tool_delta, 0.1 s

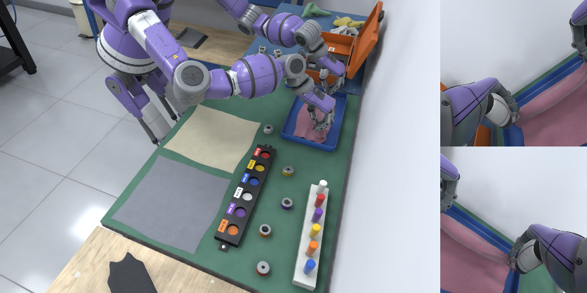R 314 661 726, 7 100 -3, 92 -8 -39, 0, tips 16 42 123, 21 57 125, 4 55 124, -12 52 122. L 396 668 908, 7 100 -3, -92 8 39, 0, tips 15 -42 123, 21 -55 125, 4 -54 125, -13 -51 122. Base. Camera 731, 0 73 68, 100 0 0

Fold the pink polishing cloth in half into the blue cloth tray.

R500484507505500500500t501506498i500494498m500499499r500501500 L500514505494500500500t501495498i499504499m500501500r500500500 B500500500
